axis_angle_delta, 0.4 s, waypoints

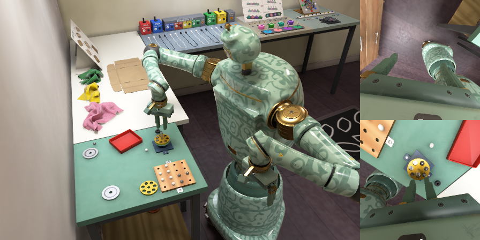R 411 -210 108, 0 0 -100, 65 -76 0, 23. L 313 319 136, -9 0 -100, 0 -100 0, 110. Base. Camera 843 780 924, -38 -71 -59, -87 50 -4

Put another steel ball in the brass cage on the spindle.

right position: 1.0 11.7 0.9; rotation: 0.00 0.02 1.00 13.7
left position: 0.0 0.0 0.0
base: 0.0 0.0 0.0
